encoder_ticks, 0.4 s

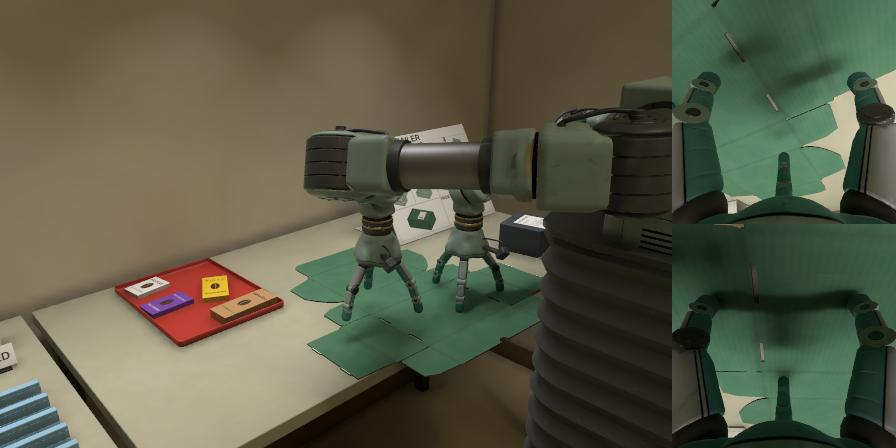R joints 78 23 -104 93 101 -85 39, 485 -89 794, 1 0 -100, 50 86 0, 142, tips 0 -83 146, 72 40 146, -71 40 147. L joints 87 28 -110 90 110 -81 -4, 522 145 836, 0 0 -100, 0 100 0, 142, tips 0 82 147, 71 -41 147, -71 -41 147. Torso joints 381. Base. Camera -221 874 1367, 72 -61 -33, -65 -76 -3
2931,2310,865,3106,3201,1076,2487,142,0,-83,146,72,40,146,-71,40,147,3034,2363,800,3067,3302,1121,2006,142,0,82,147,71,-41,147,-71,-41,147,381,0,0,2048

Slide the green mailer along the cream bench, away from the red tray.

2922,2318,855,3146,3175,1081,2503,142,0,-80,148,69,43,147,-72,42,147,3035,2363,799,3068,3302,1120,2006,142,0,82,147,71,-41,147,-71,-41,147,381,0,0,2048
